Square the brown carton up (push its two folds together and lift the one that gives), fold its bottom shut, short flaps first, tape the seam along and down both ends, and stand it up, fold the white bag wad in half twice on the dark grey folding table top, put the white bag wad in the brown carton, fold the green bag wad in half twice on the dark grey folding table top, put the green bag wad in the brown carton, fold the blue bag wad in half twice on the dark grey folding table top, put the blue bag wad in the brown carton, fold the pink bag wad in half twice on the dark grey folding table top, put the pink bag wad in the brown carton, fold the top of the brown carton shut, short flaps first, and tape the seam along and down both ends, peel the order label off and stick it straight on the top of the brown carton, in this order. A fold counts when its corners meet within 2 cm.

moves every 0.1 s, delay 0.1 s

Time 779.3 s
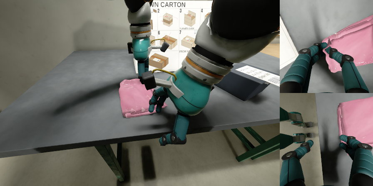C541 R512557286472596503491494599069t500456645i512543646m488543646e577444295 L504553332507600499487500401000t500505646i512494647m488494647e445474286 E493540

L500495500500497500500
L499490500500495500500
L498488500500494500500
L498489499500493500500
Rm500498501 L497490499500493500500e496489501
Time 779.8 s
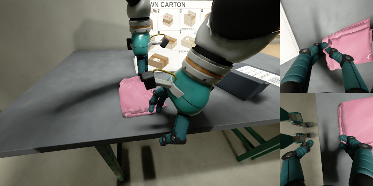C541 R512557286472596503491494599069t500456645i512543646m488543646e577444295 L504549332507600500493500400000t500505646i512494647m488494647e443472287 E493540

L496490500500494500500
L496490500500495500500
Rm500499501 L496492499499496500500
L495491499500496500500
L495491499500495500500
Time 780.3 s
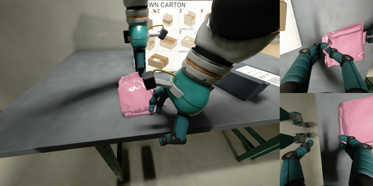C541 R512557286472596503491494599069t500456645i512543646m488543647e577444295 L502545331507600501503500400000t500505646i512494647m488494647e441468287 E493540

L495491499500495500500
Rm500499500 L496492499500496500500
L498495500
L499498500500499500500
hold
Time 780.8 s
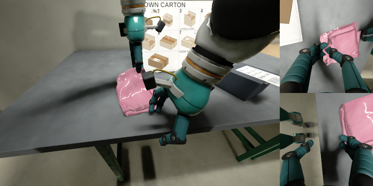C541 R512557286472596503491494599069t500456645i512543646m488543647e577444295 L500540331507600501510500401000t500505646i512494647m488494647e437465287 E493540

hold
hold
hold
R501496499m500499500
R502491498
R503489499 L500500500
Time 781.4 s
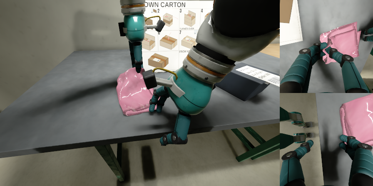C541 R512556286472596503491494599069t500456645i512543646m488543647e577443295 L499540331507600501511500401000t500505646i512494647m488494647e437464287 E493540

R504489501t500504500i500496500m500496500
R511490508499500504500t500512500i500488500m500488500 L498501500500500495500
R518492515498499508500t500512500i500488500m500488500e533494488 L497502500501500490500
R521493518497499509500t500512500i500488500m500488500e537497486 L496503500501500488500
R522494519498499509500t500508500e532497486 L497502500502500488500
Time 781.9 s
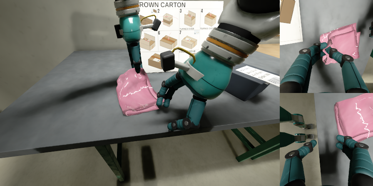C541 R518550290465594500490496599048t500467646i512533646m488532647e585438291 L499540331516599502511500401000t500505646i512494647m488494647e432466286 E493540

R519495518498500509500t500507498i500495499m500494498e528499487 L496502499501500488500
R517496518499500508500t500503500i500497500m500497500e534511486 L496502499501500489500
R514497521499499508500t500509500i500490500m500490500e541524484 L497501500502500489500
R512498523498499508500t500510501i500489501m500489501 L497503499501500489500
R507498526498499508500t500510500i500489500m500489500 L497502500501500488500
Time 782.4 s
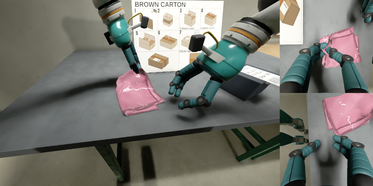C541 R527547300451587498491497600027t500478645i512523646m488522647e604442283 L498541331537593505511500401000t500505646i512494647m488494647e419470284 E493540

R501501529499499508500t500506499i500496499m500495499 L496502500501500487500i500523488
R497503530499499508500t500514494i500489496m500489496 L496503499502500487500
R495503531499499508500t500503499i500497499m500497499 L496503499502500488500
R494503531499499507500t500508497i500493498m500493498 L498502499501500491500
R494503531498500507500t500495503i500502502m500503502
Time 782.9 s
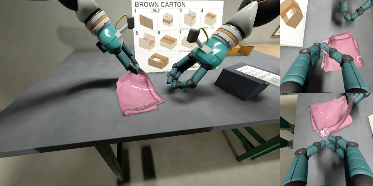C541 R526548316438579494490499599003t500491643i512511645m488510645e612458280 L496541331557582507511500401000t500505646i512494647m488494647e409479279 E493540

R494503532498500508500t500501500i500499500m500499500e490523508
R494503532499500508500t500494503i500503502m500504502e488524508 L500500500
R495503523500500505500e491520505
R498501510500500502500
hold
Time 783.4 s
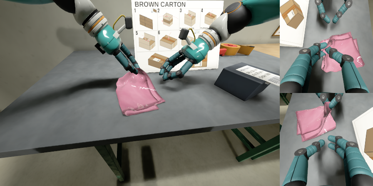C541 R523549331430571492489500599008t500487645i512512646m488512646e607471284 L496541331558581507511500401000t500505646i512494647m488494647e407480278 E493540

hold
hold
hold
R501499497503493499500t500495500i500505500m500505500 L502503501498498505500
R502497494506486498500t500492500i500508500m500508500 L504506503497495511500
R503496494507483498500 L506507504497494514500e524483513
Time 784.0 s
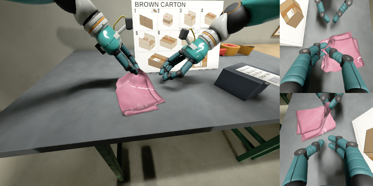C541 R524549330430571491485498599011t500485646i512513647m488513647e607472284 L496542331556583506512499401000t500505646i512494647m488494647e409479278 E493540

R503496494507483498500 L505508504497493514500e526484512
R502495493507483498500t500499500 L504507504497493513500e527487510
R501495493508483498500 L504507504497494513500e528491509
R501496493507483498500 L504508503497495512500
R502497493507483498500 L503509502498495510500
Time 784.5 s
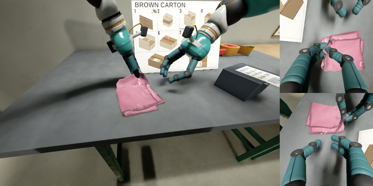C541 R525547327437575481458488590025t500478646i512520647m488520647e605470285 L498546332535593507523498403000t500505646i512494647m488494647e423473284 E493540

R502495494507483498500 L503508503498495509500
R501496493507483497500 L503509503498496509500
R500497493507484497500 L503509503498496509500
R499497493507484498500t500496500i500504500m500504500e495492504 L503508502498496509500t500473483m500521489
R499497492507483498500t500492500i500509500m500509500e494492504 L502505501t500483489i500514492m500512493
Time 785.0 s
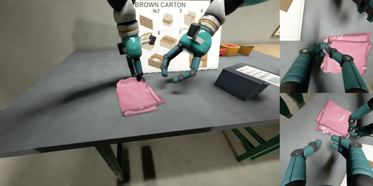C541 R526545323448581473431479569025t500478646i512520647m488520647e602468287 L499551334517599505532499405000t500505646i512494647m488494647e436472286 E493540

R499497492507483498500t500492500i500508500m500508500e495493503 L500502500500499502500t500503497i500496498m500496498
R498497494507484498500 L499500501t500517499i500484499m500484499
R497499493507484498500 Lt500519500i500482500m500482500
R498499494507484498500 Lt500517501i500485501m500485501
R497498494507484498500 Lt500507501i500493501m500493501
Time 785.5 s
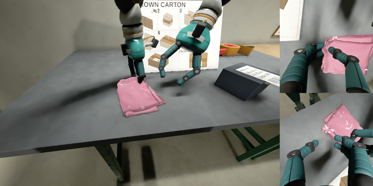C541 R525543319461587470412474539041t500470646i512529647m488529647e600465289 L500553334510599504535500406017t500518645i512483646m488483646e440473286 E493540

R497498494507484498500 Li500498500m500499500
R497499494507484498500 Lt500499500
R496500494506485498500 Lt500499500
R496500493506485498500e492493503 L500498500
R496499493507484498500 L499489500
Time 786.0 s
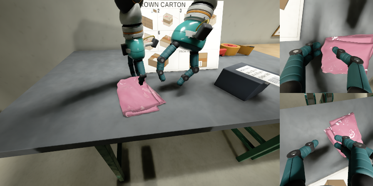C541 R524543315473592472404474508042t500470646i512529647m488529647e597463290 L500553335510599504535500406030t500524646i512477647m488477646e439473286 E493540

R495499493507484498500 L497479499
R496501492507484498500 L496476498
R496500493507485498500 L494477498499500499500t500505500i500496500m500496500
R495499494507485498500 L489478496500500494500t500513500i500487500m500487500
R495500493507484498500 L483481493501500488500i500488500e455489494
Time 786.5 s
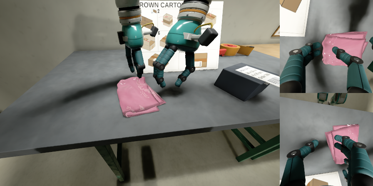C541 R522543312484596478405479476042t500470646i512529647m488529647e593460292 L498543334511599504535500406031t500525646i512476646m488476646e436467286 E493540

R495500492507484498500e492493503 L479482491502500485500e448493489
R495500493506485498500 L479482490502500484500e449498485
R495498494507484498500 L479481490502500484500
R496501492507484498500 L481486490501500486500
R496500493507484498500 L488490495501500491500
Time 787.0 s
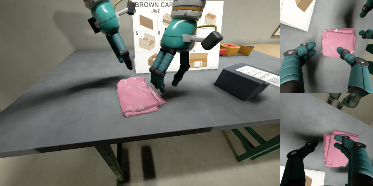C541 R520543309493599486415486450042t500470646i512529647m488529647e590457293 L489533330533594507534495406055t500537646i512465646m488464646e410464280 E493540

R496500493506485498500 L496496498
R496500493506485498500
R497500494507485498500
R498500496504491499500
R499500498501497500500
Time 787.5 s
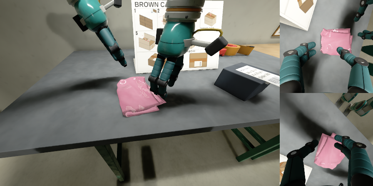C541 R517543305499600497433497426042t500470646i512529647m488529647e586455294 L485530328543590508534492406055t500537646i512464646m488464646e403465277 E493540

hold
R500500500
R500501500t500501500i500499500m500499500
R500507500499496499500
R501513500499491499500
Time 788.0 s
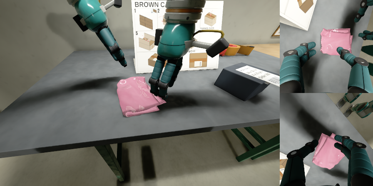C541 R517543304500600500438499422041t500470646i512529647m488529647e586455294 L485530328543590508534492406055t500537646i512464646m488464646e403465277 E493540

R501516501499489499500
R501516501499489499500
R501516500498489499500e494506502
R501514500499490499500
R500508500500494499500
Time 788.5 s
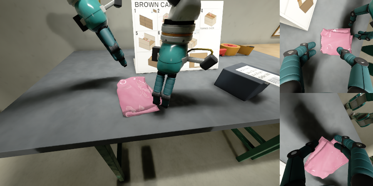C541 R518552304502600497455498411040t500471646i512528647m488528647e584460295 L485530328543590508534492406055t500537646i512464646m488464646e403465277 E493540

hold
hold
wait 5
R500505501
R500510500
R500512500
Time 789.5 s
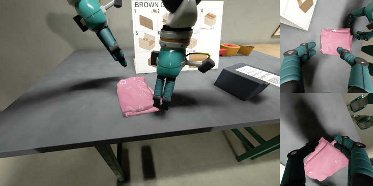C541 R518554305503600497458499409040t500471646i512528647m488528647e583461296 L485530328543590508534492406055t500537646i512464646m488464646e403465277 E493540

R500509500
hold
hold
Rm500501500
hold
hold
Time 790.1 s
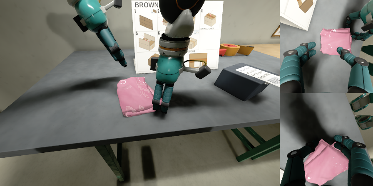C541 R518557305502600497458499409040t500471645i512528647m488528646e582463296 L485530328543590508534492406055t500537646i512464646m488464646e403465277 E493540

Rm500501501
R500502500501500499500t500503500i500497500m500497501
R501502500501498499500t500506499i500495499m500496500
R502502501500496500500t500516496i500488497m500489498
R503502501500495500500t500518494i500486496m500487497
R503502501500494500500i500488497m500489497
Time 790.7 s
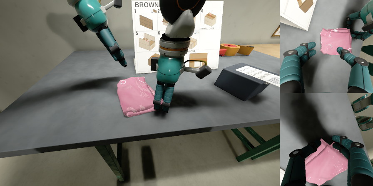C541 R518557305503600498461499408022t500481643i512520645m488521645e582463296 L485530328543590508534492406055t500537646i512464646m488464646e403465277 E493540

R502501501500494499500t500510497i500490498m500490498
R502500502500494499500t500502501i500496500m500496500
R501499502500494500500t500498503i500500502m500500502
R502500501500493500500t500496503i500502502
R502500501500493500500t500495503i500503502m500503502
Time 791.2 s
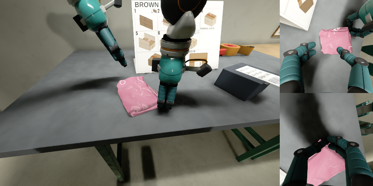C541 R519557305503600498472499404004t500490642i512511644m488512644e583463296 L485530328543590508534492406055t500537646i512464646m488464646e403465277 E493540

R502500501500492500500t500493503i500505502m500505502
R502501501500492500500t500491503i500507502m500506502
R502501501500492500500t500495502i500503501m500503502
R502502501500491500500t500496502m500502502
R502502502500490500500t500498501m500502501
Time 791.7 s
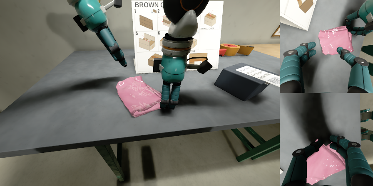C541 R520557306503600499486500401015t500484645i512517646m488516646e583462296 L485530328543590508534492406055t500537646i512464646m488464646e403465277 E493540

R503502502500489500500t500503499i500497499m500499500
R503502501500489500500t500508497i500494498m500495498
R502502501500488499500t500514494i500489496m500490496
R502502501500487499500t500518492i500486495m500487495e498497501
R501501502500486500500t500512495
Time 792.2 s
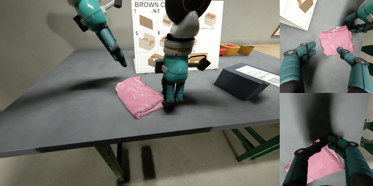C541 R521557307504600500509500400000t500493641i512509644m488509643e584462295 L485530328543590508534492406055t500537646i512464646m488464646e403465277 E493540

R501500502500487500500t500488506i500507504m500507504
R501499501500493500500t500487506i500509504
R501500500500498500500
Rm500506502
Rt500497501m500506502
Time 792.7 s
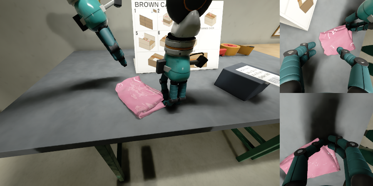C541 R522557308504600501523500403008t500487645i512513646m488510645e584461296 L485530328543590508534492406055t500537646i512464646m488464646e403465277 E493540

R500500500m500506502 L500500500
Rm500506502
Rm500505502
Rm500505502
Rt500501500
Rm500504502
R501502499
R501503499
Rt500499500
R501503499500500500500
hold
Rm500504502
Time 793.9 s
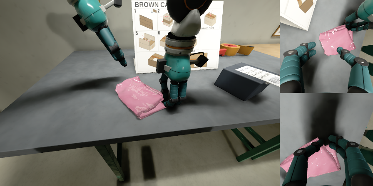C541 R522557308503600501523500403012t500485645i512514646m488514646e584461295 L485530328543590508534492406055t500537646i512464646m488464646e403465277 E493540

R500501500
R500496500
R500491499
R500488499m500501500
R500489499500501500500t500494500i500506500m500504499
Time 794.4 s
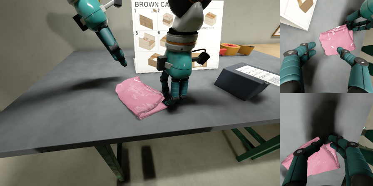C541 R522554307503600500523500403014t500484645i512514646m488517648e585460295 L485530328543590508534492406055t500537646i512464646m488464646e403465277 E493540

R499492499500506500500t500486500i500515500m500511498
R499495499500512501500t500485500i500516500m500513499
R499497499500514501500t500489500
R499497498500514501500
R499497498500513501500
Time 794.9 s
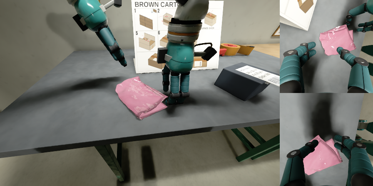C541 R521551307502600500506500400043t500469646i512530646m488529647e586458295 L485530328543590508534492406055t500537646i512464646m488464646e403465277 E493540

R499497498500513501500m500501500
R499497498500514501500
R499497498500514500500e500496500
R499498498500513500500
R499497497500513501500
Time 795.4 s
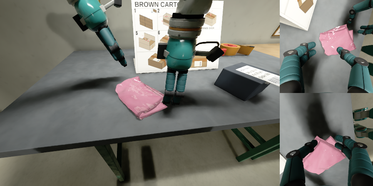C541 R521549306501600500481500402046t500468646i512531646m488531647e587457294 L485530328543590508534492406055t500537646i512464646m488464646e403465277 E493540

R499497498500513501500
R499497498500512501500
hold
R500500500500502500500
hold
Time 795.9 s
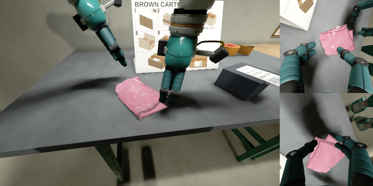C541 R520547305500600500463500407046t500468646i512531646m488531647e588456294 L485530328543590508534492406055t500537646i512464646m488464646e403465277 E493540

hold
R499503500500499499500t500499500i500501500m500501500
R498506501500498499500
R498507501500497499500
R499507501500498498500
R499507501500498498500
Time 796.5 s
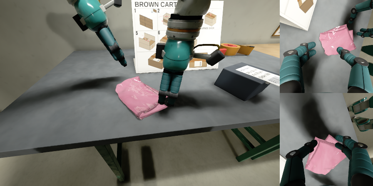C541 R520550305501600500465500406047t500467646i512531646m488531647e586458295 L485530328543590508534492406055t500537646i512464646m488464646e403465277 E493540

R498507500500498499500
R499505500500498499500
hold
hold
hold
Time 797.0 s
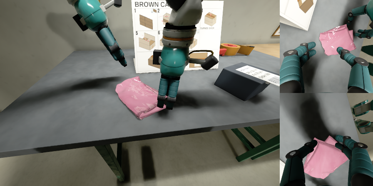C541 R519552305504600500468501405047t500467646i512532646m488531647e584460296 L485530328543590508534492406055t500537646i512464646m488464646e403465277 E493540

R500506500
R500512500
R500513500
R500510500
hold
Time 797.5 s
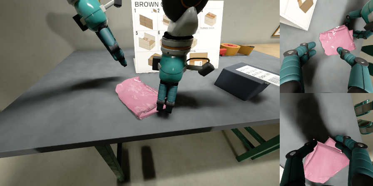C541 R519556305504600500468501405047t500467646i512532646m488531646e583462296 L485530328543590508534492406055t500537646i512464646m488464646e403465277 E493540

hold
Rm500501501
hold
Rm500502501
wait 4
R500503500500501500500t500508498i500494499m500495499
R500503498t500516496i500488498m500489498
R500503497500501499500t500525492i500481495m500481496
